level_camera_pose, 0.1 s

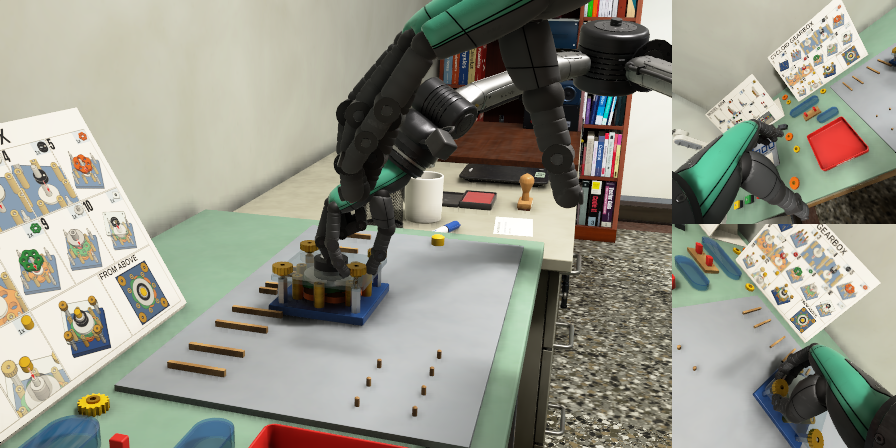R 28 322 914, 0 100 -1, -100 0 -3, 19, tips 15 29 124, 24 62 125, 6 64 125, -10 42 56, -22 42 51. L 74 101 434, 0 100 0, 98 0 -22, 96, tips 15 12 123, 21 -106 124, 4 -106 125, -13 -107 122, -28 -104 102. Base. Camera 408, 0 28 96, 100 -1 0
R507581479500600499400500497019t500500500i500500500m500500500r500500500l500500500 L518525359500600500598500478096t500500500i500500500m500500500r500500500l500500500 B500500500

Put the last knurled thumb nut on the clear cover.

R507582479500600499400500497004t501514496i499492498m500493497r499500500l501499501
